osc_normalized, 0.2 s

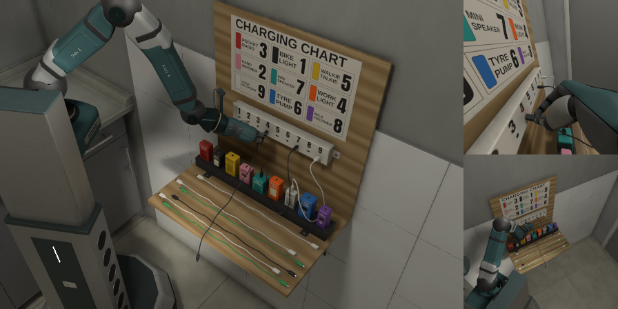R 186 -599 1066, 63 -49 -61, -61 -79 0, 0, tips 11 44 123, 17 53 125, 6 45 63. Base. Camera -921 -695 1989, 73 13 -67, 17 -99 0

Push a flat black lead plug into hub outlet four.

[-0.011, 0.004, -0.010, 0.000, 0.000, 0.000, 1.00, 0.000, 0.000, 0.000, 0.000, 0.000, 0.000, 0.000, 0.000, 0.000, 0.001, 0.000, 0.001]
